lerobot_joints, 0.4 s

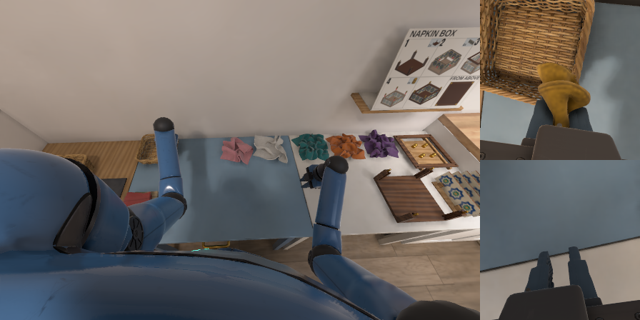R joints 2 13 95 13 -102 -108, 535 -179 861, 11 22 -97, 93 32 18, 22. L joints 29 21 89 -13 -91 -15, 534 522 904, 17 35 -92, 31 -91 -29, 18. Torso joints 696. Base. Camera 99 19 1610, 54 15 -83, 27 -96 0
{"right_j1.pos": 1.8, "right_j2.pos": 13.0, "right_j3.pos": 95.0, "right_j4.pos": 13.4, "right_j5.pos": -101.6, "right_j6.pos": -108.0, "right_grip.pos": 24, "left_j1.pos": 28.8, "left_j2.pos": 20.8, "left_j3.pos": 89.5, "left_j4.pos": -12.9, "left_j5.pos": -91.1, "left_j6.pos": -15.0, "left_grip.pos": 19, "t1.pos": 696.3, "forward.pos": 0.0, "left.pos": 0.0, "turn_left.pos": 0.0}

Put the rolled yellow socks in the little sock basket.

{"right_j1.pos": 1.8, "right_j2.pos": 13.0, "right_j3.pos": 94.9, "right_j4.pos": 13.4, "right_j5.pos": -101.6, "right_j6.pos": -108.0, "right_grip.pos": 24, "left_j1.pos": 31.5, "left_j2.pos": 25.9, "left_j3.pos": 79.5, "left_j4.pos": -18.4, "left_j5.pos": -83.7, "left_j6.pos": -17.4, "left_grip.pos": 16, "t1.pos": 696.3, "forward.pos": 0.0, "left.pos": -0.1, "turn_left.pos": 0.0}
